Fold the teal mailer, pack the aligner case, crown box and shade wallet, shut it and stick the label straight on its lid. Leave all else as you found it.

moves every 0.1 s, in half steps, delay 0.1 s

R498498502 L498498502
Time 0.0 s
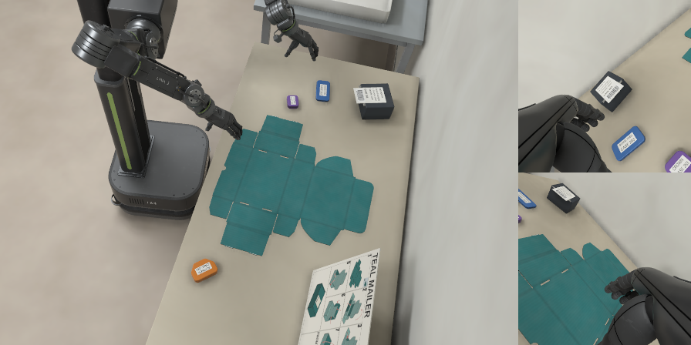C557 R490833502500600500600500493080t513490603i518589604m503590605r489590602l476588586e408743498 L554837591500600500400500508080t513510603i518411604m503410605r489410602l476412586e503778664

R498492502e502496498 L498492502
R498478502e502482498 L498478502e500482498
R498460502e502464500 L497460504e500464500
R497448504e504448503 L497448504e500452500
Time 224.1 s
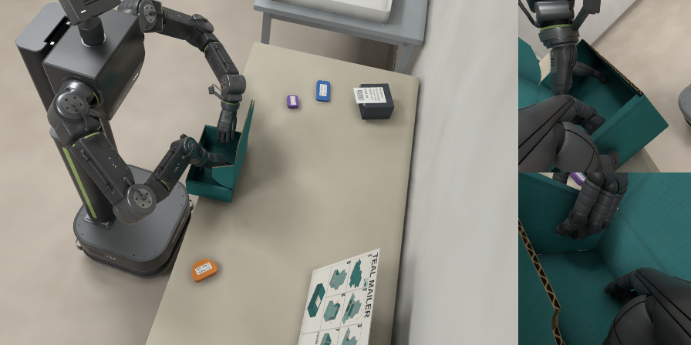C557 R483889500502600500597498524080t512493603i518588605m504590605r489590602l476588586e432823427 L488881532502600506520494598019t513471603i518440605m504439605r489439602l477443592e460837617

Rm501496501 Lt501493498i499510498r500501500
Lt501492497
Lt501491497i500511498m500504499
Lt501490496m500505499r500502500
Rt500500501 Lt501489496i500512497
Lt501488496i499513497
L501504506494500501500t501487495m500506499r500502500
L501502506481500505500t501486494
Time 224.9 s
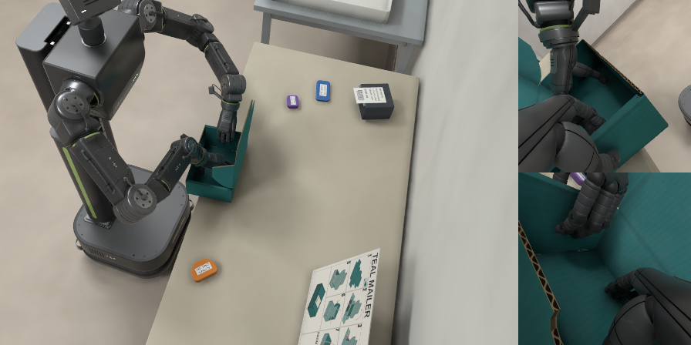C557 R483889500502600500597498524080t512493603i518588605m503590605r489590602l476588586e433823427 L488881532502600506520494598018t513470602i518440605m504440605r489440602l477443592e460837617

L501502508473500506500t502485493i500514496m500506498r501503500
L503500509467500507500t502482493i500516496m500508498l500502500
Rt501501500 L501500508465500507500t502482492i500517495r500504499
Rt501500500 L501498506462498508500t502481492i499518495m500509497
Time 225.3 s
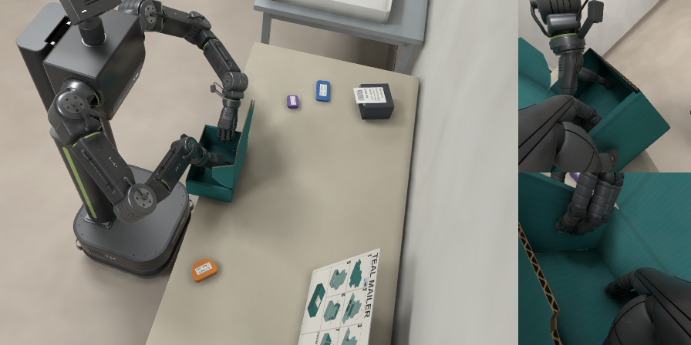C557 R483889500502600500597498524080t512493603i518588605m503589605r489590602l476588586e433823427 L488881533498600491521509597016t513469602i518441605m504440605r490441602l477443592e457837620

L501498506462498508500t502480491i499518494m500509497r500504499
Rt501501500 L501498506462498508500t503479490i499519494m500509497l500502500
L501498506471498506500t503477489m500509497r501504499
L501498504
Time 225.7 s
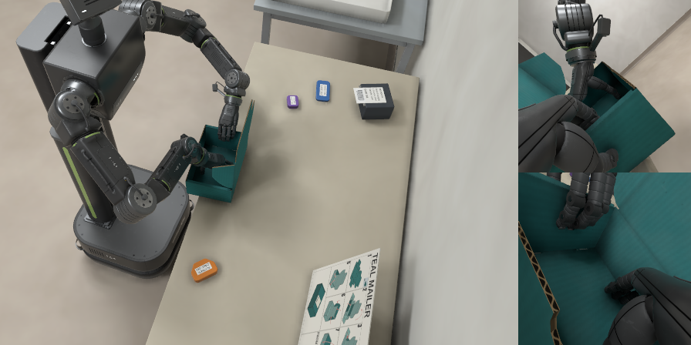C557 R483889500502600500597498524080t512493603i518588605m503589605r489590602l476588586e433823427 L488881533494596472520529594014t513469602i517443605m503442605r489442602l477442592e452838623

Rt502500500 L502498502t504476488i500519493m501509497l501504499
hold
Rm501497502 Lt504474487i500520493m501510497r500505499
L500498500498500500500
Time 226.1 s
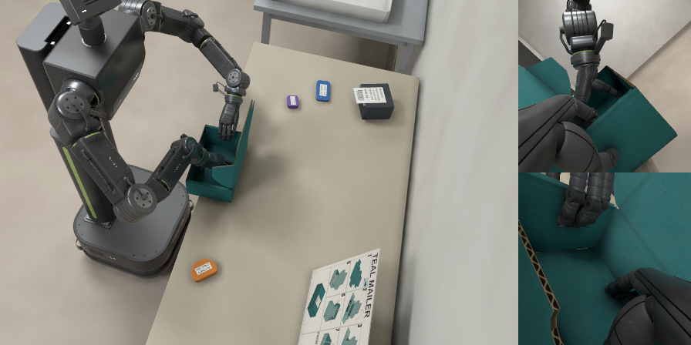C557 R483889500502600500597498524080t513493603i518588605m503589605r489590602l476588586e433823427 L488881533493594467519533592013t513468602i518443605m504442605r490442602l477442592e451838624

Lt504473485i499521492m500510496
hold
hold
Li498518493m500507497r500504499
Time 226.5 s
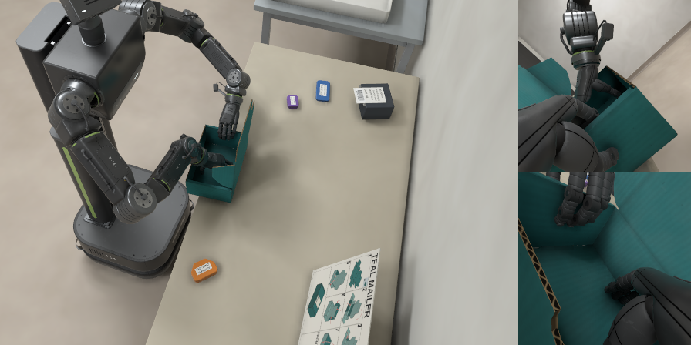C557 R483889500502600500597498524080t513493603i518588605m503589605r489590602l476588586e432823427 L488880533493594467519534592010t514468602i519446605m504445604r490444602l478443592e451838624

Rt502501500
Rm502497502
hold
hold
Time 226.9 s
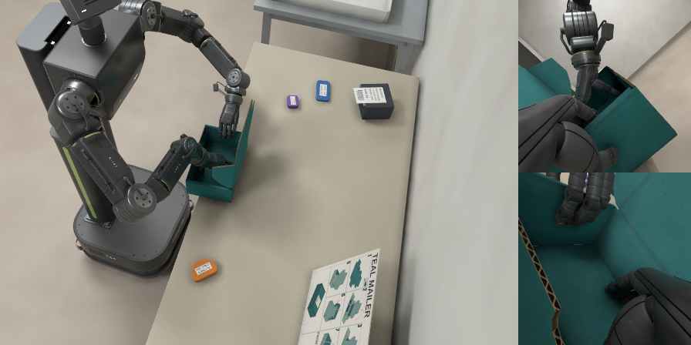C557 R483889500502600500597498524080t513493603i518588605m503589605r489590602l476588586e432823427 L488880533493594467519534592009t514467602i518446605m504445604r490445602l478444592e451838624

hold
Rt502500500
Rm502498501
hold
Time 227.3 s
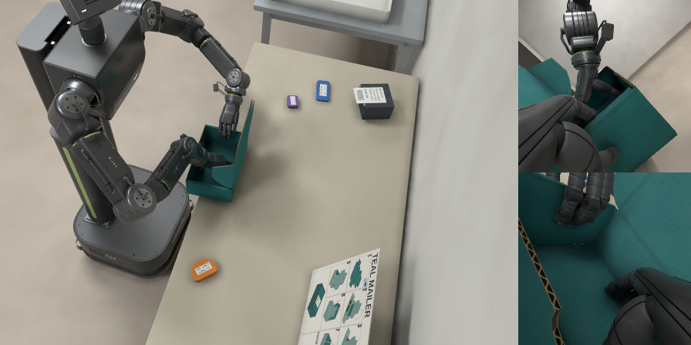C557 R483889500503600500597497524080t514493603i518588605m503589606r489590602l476588586e432823427 L488880533493594467519534592009t514467602i518446605m504446604r490445602l478444592e451838624

hold
hold
Rt501500500
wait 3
Lt504475487i499516494r500504499
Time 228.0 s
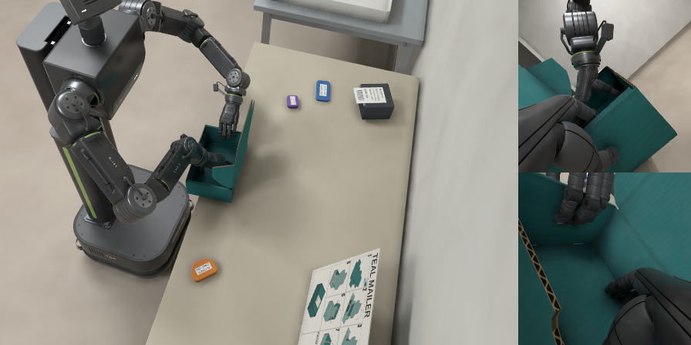C557 R483889500502600500597498524080t514493603i518588605m503589605r489590602l476588586e432823427 L488880533493594467519534592008t514467602i518447605m504446604r490445601l478444592e451838624

hold
Rt500501500
hold
hold
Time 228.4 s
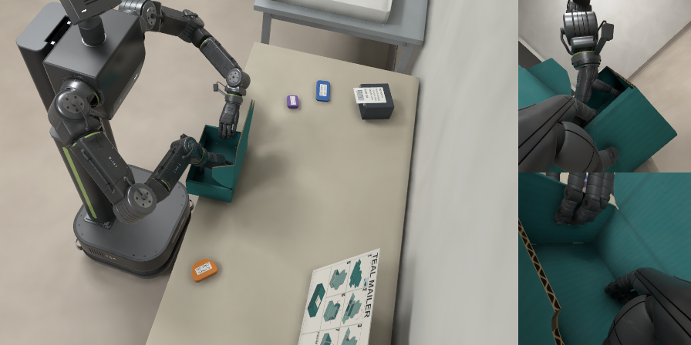C557 R483889500502600500597498524080t514493603i518588605m503590605r489590602l476588586e432823427 L488880533493594467519534592008t514467602i518447605m504446604r490446601l478444592e451838624

hold
hold
L498500498511498498500
L499500496521498495500
